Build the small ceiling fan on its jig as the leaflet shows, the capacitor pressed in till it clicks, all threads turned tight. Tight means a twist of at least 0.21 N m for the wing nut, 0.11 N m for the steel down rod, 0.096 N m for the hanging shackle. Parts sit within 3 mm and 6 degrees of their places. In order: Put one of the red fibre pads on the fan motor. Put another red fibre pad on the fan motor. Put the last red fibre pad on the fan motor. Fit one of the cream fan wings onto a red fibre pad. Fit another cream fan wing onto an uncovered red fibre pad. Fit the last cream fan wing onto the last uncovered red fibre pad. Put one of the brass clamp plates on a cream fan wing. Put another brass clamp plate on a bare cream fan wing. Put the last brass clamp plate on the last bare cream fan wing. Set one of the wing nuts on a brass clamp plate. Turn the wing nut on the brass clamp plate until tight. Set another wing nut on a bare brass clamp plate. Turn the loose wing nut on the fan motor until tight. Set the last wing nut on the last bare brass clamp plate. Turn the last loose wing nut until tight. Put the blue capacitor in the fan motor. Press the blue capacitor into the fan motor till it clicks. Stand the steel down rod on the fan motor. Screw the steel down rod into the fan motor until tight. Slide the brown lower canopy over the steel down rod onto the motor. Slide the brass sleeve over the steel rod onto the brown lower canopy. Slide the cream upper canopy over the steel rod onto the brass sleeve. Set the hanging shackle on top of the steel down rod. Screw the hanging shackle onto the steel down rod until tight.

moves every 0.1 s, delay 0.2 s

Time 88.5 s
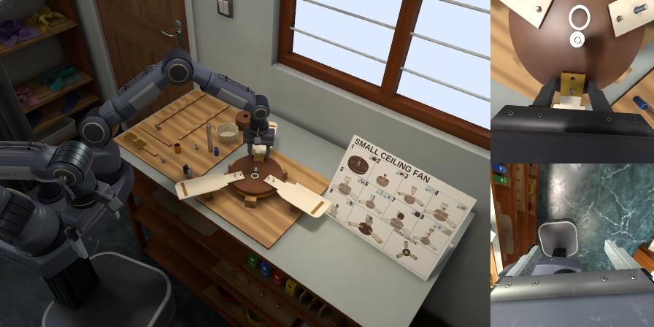C544 R413704401500600500460500408110e334645406 L512780547501600498402501518054e446678543

L493478511500499500500
L486478523500496500500
L478483538500486500500
L473492547500475500500
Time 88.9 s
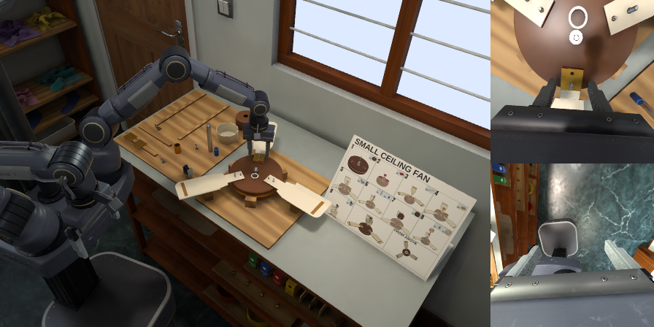C544 R413704401500600500460500408110e334645406 L509773552501600499401502516054e442673545

L473499548500469500500
L475502545500467500500
L475503541500466501500e494497506
L475503536500467500500
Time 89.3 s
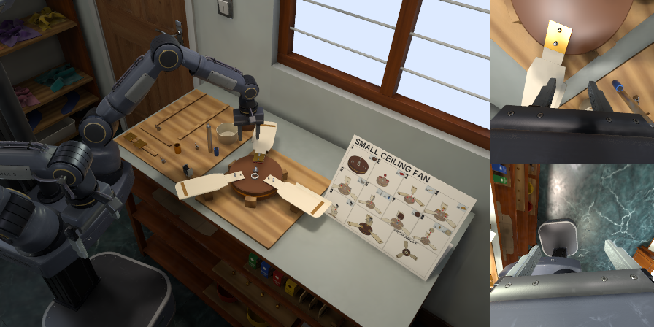C544 R413704401500600500460500408110e335645406 L500771569502600499402502481054e436669552

L475503533501467500500
L474503531501467500500
L474503528500467500500
L474503526500467500500
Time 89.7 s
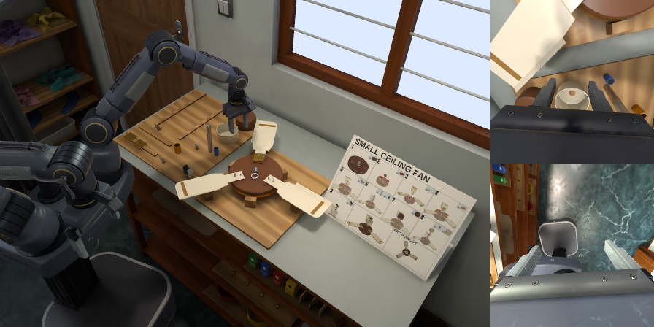C544 R413704401500600500460500408110e335645406 L490773584502600500422501437054e433667554

L474502524500467500500
L472503522500467501500
L470503520500466501500
L470503518500467500500
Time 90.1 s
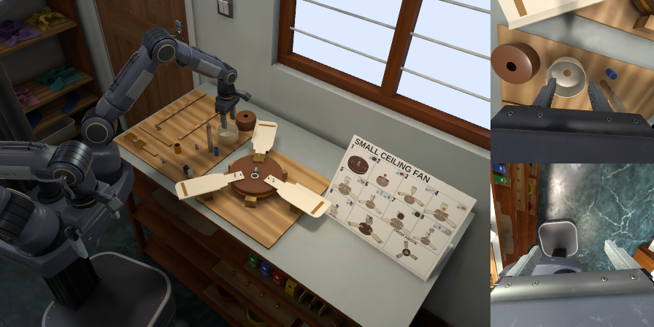C544 R413704401500600500460500408110e335645406 L479775595502600501461501408054e431666556

L470502516500467500500
L469503514500467500500
L469503511500467500500
L467503509500467500500
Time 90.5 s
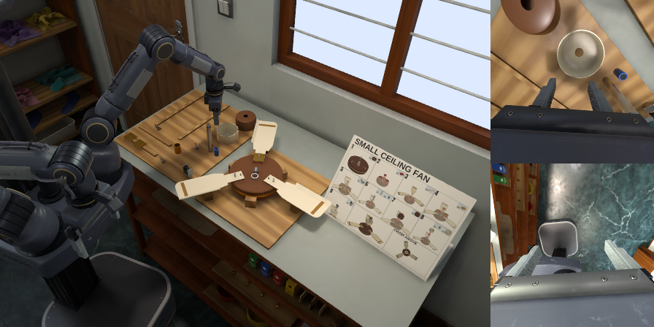C544 R413704401500600500460500408110e335645406 L467776602501600501509501400054e429665557

L467503507500467500500e497497498
L466503505500467500500e498497497
L465503503500466500500
L465503501500466500500
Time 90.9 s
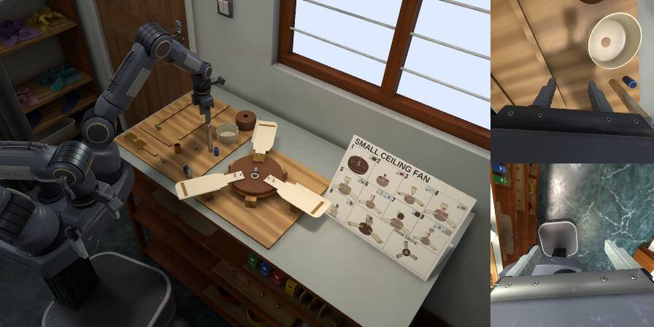C544 R413704401500600500460500408110e335645406 L452778606500600501559500419054e427663557

L465503499500467500500
L465503497500468500500
L464503495500466500500
L463503493500466500500
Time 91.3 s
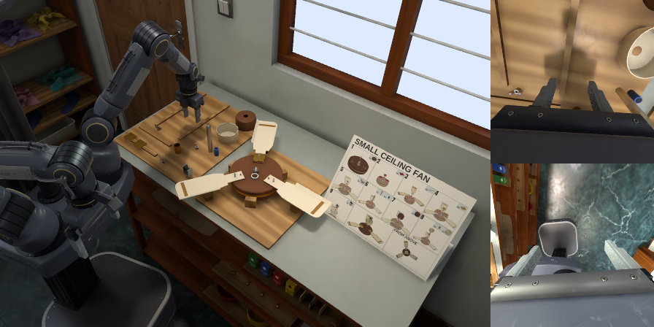C544 R413704401500600500460500408110e335645406 L440780606500600501587500451054e425661557

L463503491500467500500
L463503489500468500500
L461503487500467500500
L460503485500467500500
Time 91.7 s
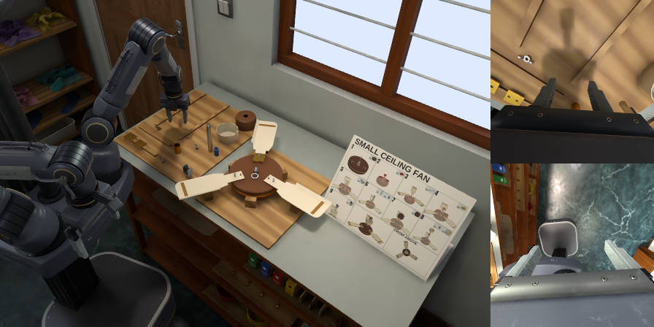C544 R413704401500600500460500408110e335645406 L425781603500600501600500497054e422659557

L458503483499467500500
L458503481499468500500e491496504
L459504480500471500500e490497505
L461504481500475500500e489497508
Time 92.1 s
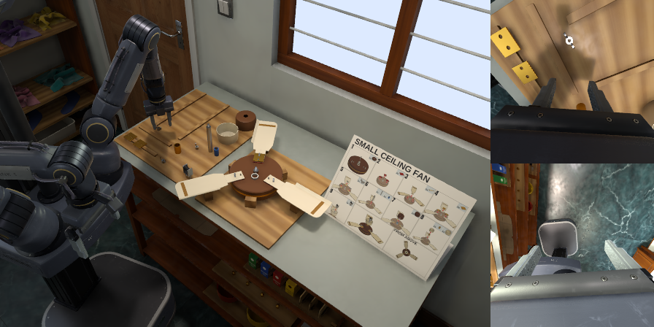C544 R413704401500600500460500408110e335645406 L406783596500600500587500550054e417657558

L465504483500479500500
L471505486500484500500
L480506491500492500500
L488506495500497501500
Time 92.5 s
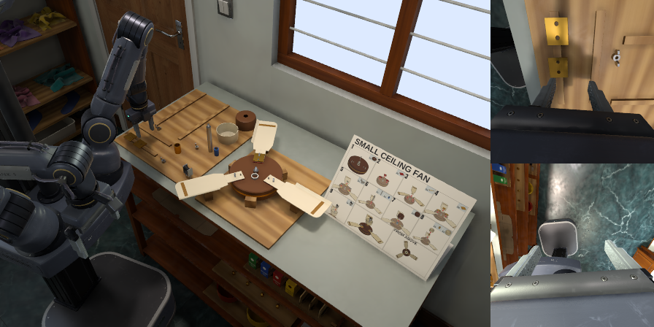C544 R413704401500600500460500408110e335645406 L392785589500600500567500574054e413656562

L494503497
L498501499
hold
hold
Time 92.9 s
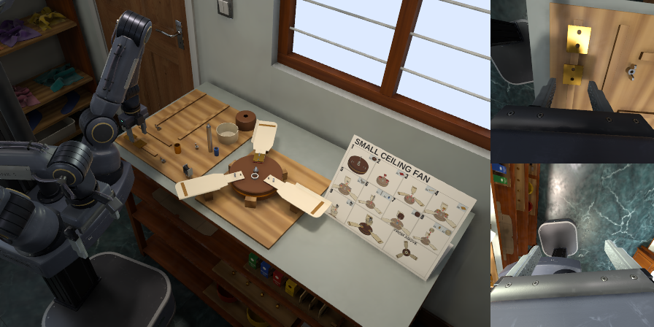C544 R413704401500600500460500408110e335645406 L389787587500600500565500576054e412657565

L499506501500500499500
L499512502
L499518502500501500500
L499520501500501500500
L498517500
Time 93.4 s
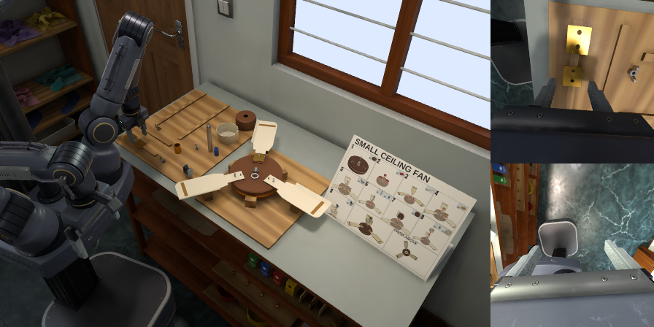C544 R413704401500600500460500408110e335645406 L389791588500600500565500576054e414661570

L499511500500500499460
L500506500500500499460
L500503500500500500460
hold
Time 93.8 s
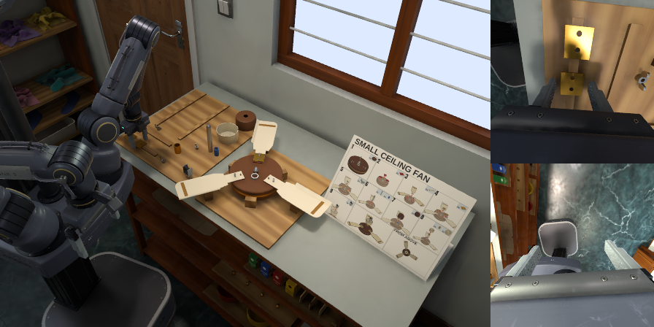C544 R413704401500600500460500408110e335645406 L388797588501600500566500576054e416666575

L499500500500500500460
L499499500
hold
hold
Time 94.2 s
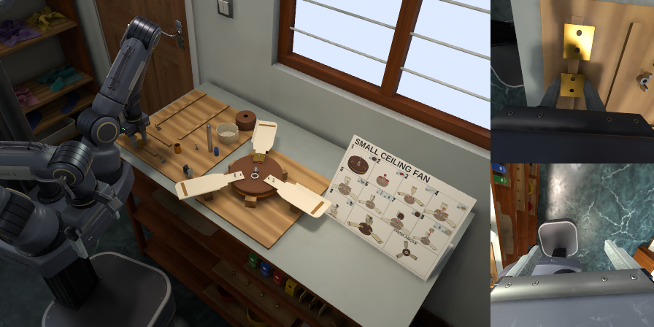C544 R413704401500600500460500408110e335645406 L388797588500600500565500576039e416667575

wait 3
L499492500
L501484499
L509476494
L520474488
L533476481e485471460
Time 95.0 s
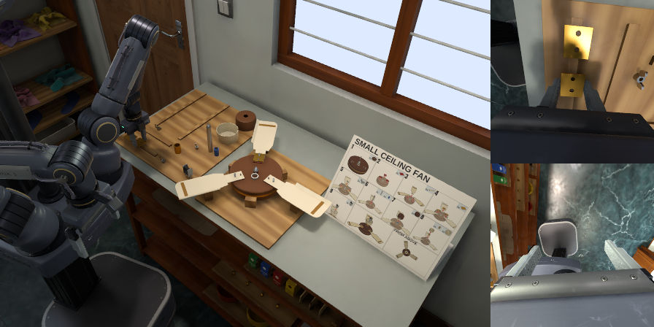C544 R413704401500600500460500408110e335645406 L389793588500600500565500576039e414661569

L540482478e484476465
L546487475e489483470
L552489472e497489472
L554491471e507494470
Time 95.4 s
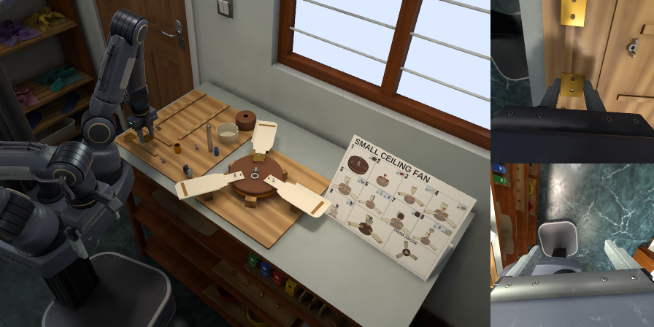C544 R413704401500600500460500408110e335645406 L403784580500600500566500575039e409651554

L555492471
L555492470
L554491470
L555491470
